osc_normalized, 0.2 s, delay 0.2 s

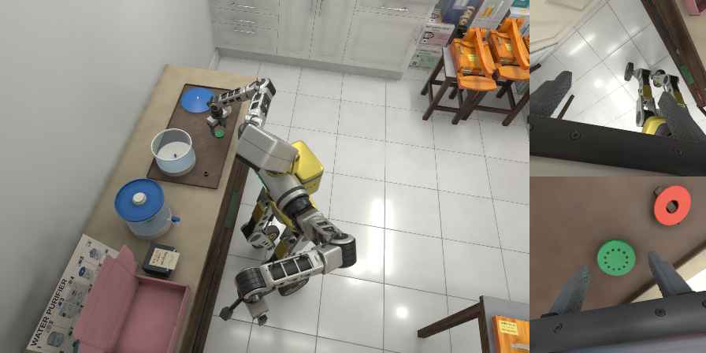R 45 -601 46, 0 0 -100, -95 -30 0, 74. L 369 400 508, 0 0 -100, 0 -100 0, 110. Base. Camera 468 626 1591, -27 -46 -85, -87 49 1

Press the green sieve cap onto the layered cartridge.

[-0.001, -0.001, -0.040, 0.000, 0.000, 0.000, -0.34, 0.000, 0.000, 0.000, 0.000, 0.000, 0.000, -1.00, 0.000, 0.000, 0.000]
